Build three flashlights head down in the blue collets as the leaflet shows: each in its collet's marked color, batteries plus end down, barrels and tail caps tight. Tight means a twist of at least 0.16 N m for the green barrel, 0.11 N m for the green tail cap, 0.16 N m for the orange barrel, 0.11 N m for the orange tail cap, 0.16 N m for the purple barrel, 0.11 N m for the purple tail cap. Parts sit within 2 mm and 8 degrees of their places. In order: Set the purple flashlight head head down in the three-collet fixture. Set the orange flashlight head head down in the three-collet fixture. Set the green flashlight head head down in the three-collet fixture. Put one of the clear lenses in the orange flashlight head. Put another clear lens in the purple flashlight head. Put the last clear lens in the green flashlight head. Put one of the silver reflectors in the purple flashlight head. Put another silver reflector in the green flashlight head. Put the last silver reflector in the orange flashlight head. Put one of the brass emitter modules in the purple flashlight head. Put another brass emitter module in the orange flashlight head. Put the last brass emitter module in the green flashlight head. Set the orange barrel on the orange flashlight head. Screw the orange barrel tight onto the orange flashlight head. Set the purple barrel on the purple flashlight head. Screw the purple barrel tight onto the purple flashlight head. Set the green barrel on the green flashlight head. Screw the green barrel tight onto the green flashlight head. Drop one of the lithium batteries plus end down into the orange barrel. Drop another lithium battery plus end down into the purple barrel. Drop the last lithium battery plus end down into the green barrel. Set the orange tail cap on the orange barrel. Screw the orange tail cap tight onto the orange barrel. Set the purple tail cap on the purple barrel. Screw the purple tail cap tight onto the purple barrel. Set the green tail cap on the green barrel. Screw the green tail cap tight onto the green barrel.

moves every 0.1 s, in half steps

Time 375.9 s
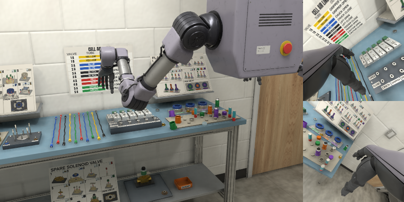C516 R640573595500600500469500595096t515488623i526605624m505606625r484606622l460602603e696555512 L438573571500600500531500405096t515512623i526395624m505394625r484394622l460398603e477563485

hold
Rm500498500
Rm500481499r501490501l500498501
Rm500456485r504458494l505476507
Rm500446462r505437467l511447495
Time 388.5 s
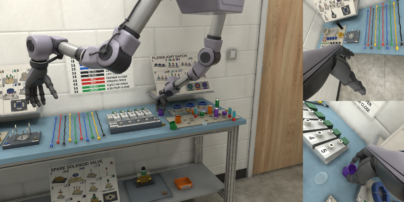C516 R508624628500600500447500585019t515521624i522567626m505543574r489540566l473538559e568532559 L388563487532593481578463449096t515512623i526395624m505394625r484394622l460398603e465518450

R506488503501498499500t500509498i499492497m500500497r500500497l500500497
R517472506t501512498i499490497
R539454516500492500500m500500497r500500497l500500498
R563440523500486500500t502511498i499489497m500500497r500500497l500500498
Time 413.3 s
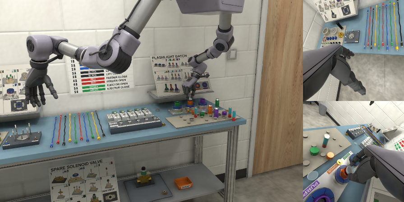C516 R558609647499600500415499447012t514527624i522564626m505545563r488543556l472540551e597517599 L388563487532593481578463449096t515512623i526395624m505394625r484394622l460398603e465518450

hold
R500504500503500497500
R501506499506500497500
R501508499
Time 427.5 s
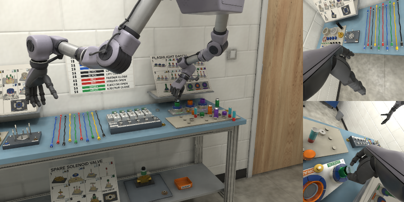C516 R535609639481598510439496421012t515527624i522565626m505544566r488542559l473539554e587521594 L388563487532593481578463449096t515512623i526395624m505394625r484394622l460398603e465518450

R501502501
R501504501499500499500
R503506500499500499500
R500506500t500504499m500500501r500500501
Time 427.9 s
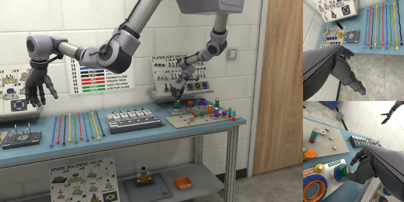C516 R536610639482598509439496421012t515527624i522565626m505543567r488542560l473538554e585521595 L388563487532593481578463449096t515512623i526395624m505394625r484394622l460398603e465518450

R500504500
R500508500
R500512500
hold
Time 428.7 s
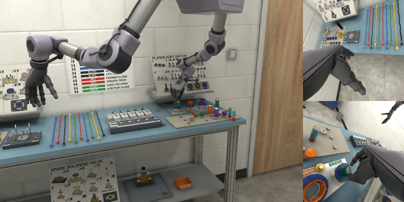C516 R536612639482598508439496421012t514527624i522564625m505543568r488542560l473538554e583521596 L388563487532593481578463449096t515512623i526395624m505394625r484394622l460398603e465518450

Rt501502500i500498500r500499500
R500502500500498500500t500499500i500501500m500500501r500500501
hold
R500502500500500500500t500499500i500501500
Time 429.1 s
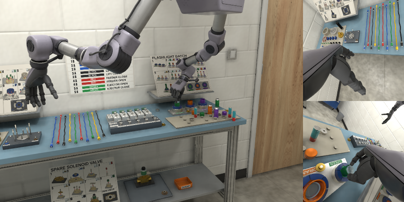C516 R536612639482598508439496421014t514526625i522566626m505543568r488541561l473538554e583521596 L388563487532593481578463449096t515512623i526395624m505394625r484394622l460398603e465518450

R500502500500502500500t500499499i500501500
Rt500497499i500504500
Rt500493500i501509500m500500502r500499501l500500502
Rt500491500i501513500m500500504r500499503l500499503
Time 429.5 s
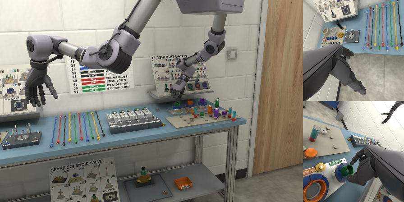C516 R536612639483598508439496421020t514522624i523570626m505543569r488541561l473538555e583521596 L388563487532593481578463449096t515512623i526395624m505394625r484394622l460398603e465518450

Rt501492501i501510500m500500504r500499504l500499504
Rt501495500i501504500m500500503
R501498499m500500502r500500502l500500502
R507488499500504500500i500499500
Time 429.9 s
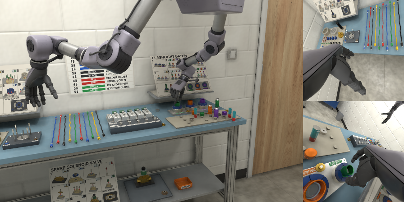C516 R536612639482598508439496421032t515514624i523579626m505543573r489540565l473537559e583521596 L388563487532593481578463449096t515512623i526395624m505394625r484394622l460398603e465518450

R520480498499508499500
R547484497499520496500
R571492494497530494500
R588500492495536494500
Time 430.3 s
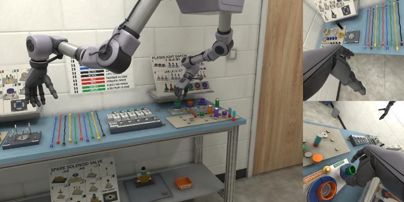C516 R544609639486599510429497430032t515514624i523579626m505543574r489540566l473538559e597521592 L388562487532593481578463449096t515512623i526395624m505394625r484394622l460398603e465518450

R589500493495538494500
R585500495495538494500
R589500493492540494500
R588502495493538496500
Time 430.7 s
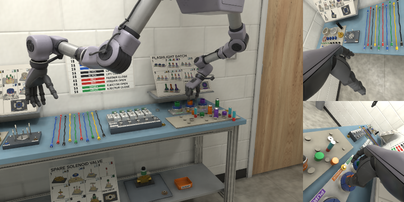C516 R562609637493599508413498452032t515514624i523579626m505543574r489540566l473538559e616516590 L388563487532593481578463449096t515512623i526395624m505394625r484394622l460398603e465518450

R588506495493538496500
R591518492493538496500
R589528493492538497500
R588538495492538497500
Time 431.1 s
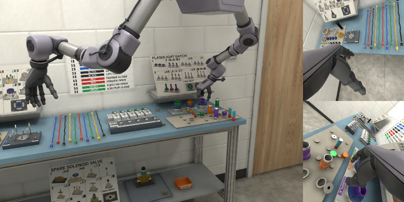C516 R581612636498600503403499477032t515514624i523579626m505543574r489540566l473538559e628509588 L388563487532593481578463449096t515512623i526395624m505394625r484394622l460398603e465518450

R579544494493536496500
R557542494494526497500
R533534494497514500500
R513518499
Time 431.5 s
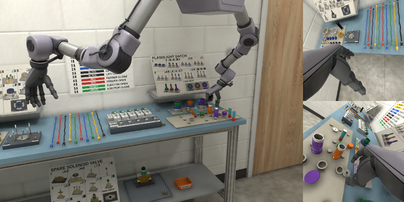C516 R593620635500600500400500496032t515514624i523579626m505543574r489540566l473538559e627510588 L388563487532593481578463449096t515512623i526395624m505394625r484394622l460398603e465518450

hold
hold
hold
R501512501t500503500i500497500
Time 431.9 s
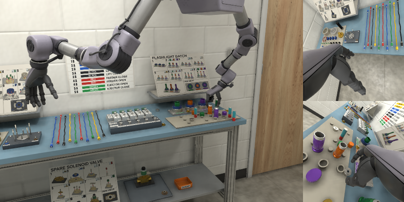C516 R594621635500600500400500496032t515514624i523578626m505543574r489540566l473538559e626511588 L388563487532593481578463449096t515512623i526395624m505394625r484394622l460398603e465518450

R501524501t500505500i500495500
R499528501
R500524500500500497500t500504500i500495500
R500516500t500504500i500495500
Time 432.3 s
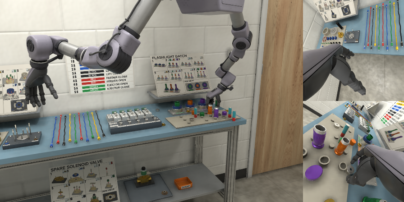C516 R594626635500600500400500496024t515519624i523573626m505543574r489540566l473538559e619514589 L388563487532593481578463449096t515512623i526395624m505394625r484394622l460398603e465518450

Ri500495500
Rt500503500i500495500
Rt500504500i500495500
Ri500495500
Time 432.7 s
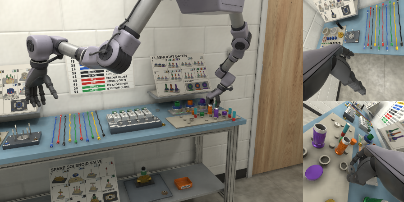C516 R594627635501600500400501496016t515524624i522566626m505543574r489540566l473538559e618515589 L388563487532593481578463449096t515512623i526395624m505394625r484394622l460398603e465518450

Rt500504500i500495500
Rt500504500i500495500
R501498501t500502500i500497499
R498488504500502500500t500506498i499493497m500500498r500500498l500500498
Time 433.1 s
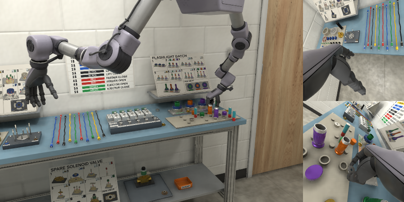C516 R594626635501600500400501496014t515525625i522563626m505543574r489540565l473538559e618515589 L388563487532593481578463449096t515512623i526395624m505394625r484394622l460398603e465518450

R495474510500504500500t501508498i500492497m500500497r500500497
R488452522500512500500t501510498i499492498m500500497r500500497l500500497
R477434537500520500500m500500497r500500497
R467426550501526501500m500500497r500500497l500500498
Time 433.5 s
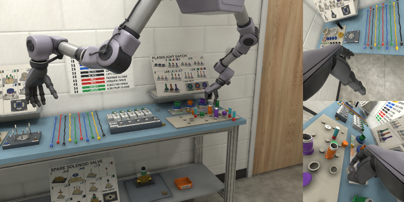C516 R592618639501600500400501504012t514526624i522563626m505543570r489540562l473538556e627509589 L388563487532593481578463449096t515512623i526395624m505394625r484394622l460398603e465518450

R458430558501530501500t502508498i499491497m500500497l500500498
R458452561500532503500m500500497r500501497l500500498
R460474559499530501500
R470496544500522500500m500500497r500501497l500501498
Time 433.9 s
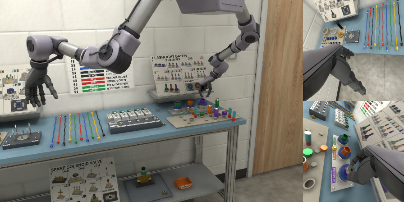C516 R582607653500600499404501527012t514526624i522563625m505543566r488541558l473538554e630505591 L388563487532593481578463449096t515512623i526395624m505394625r484394622l460398603e465518450

R482510522501512499500
R494512508
R497506503501502501500m500501498r500501499l500501499
hold
